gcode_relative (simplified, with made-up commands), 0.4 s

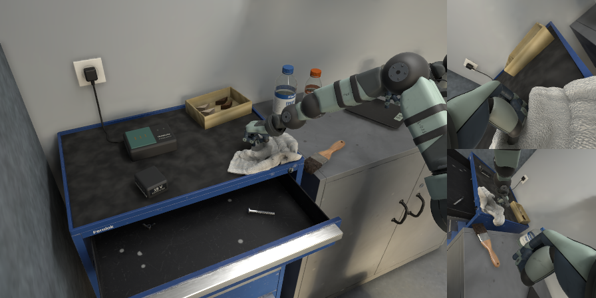R 427 -4 282, 16 9 -98, 85 49 18, 0, tips 18 37 68, 15 40 105, 5 36 62, -8 34 56. L 632 323 135, 16 8 -98, -89 -41 -18, 0, tips 18 -37 67, 15 -38 104, 5 -36 62, -8 -34 56. Camera -87 864 806, 68 -41 -61, -51 -86 0

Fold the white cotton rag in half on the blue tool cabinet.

T1 G91 G1 X-0.1 Y-0.3 Z0.0
T2 G91 G1 X23.7 Y26.2 Z-0.6 A1.8 B-3.1 C0.6 S0.0
T2 M100 (index) -0.7 -1.0 0.3
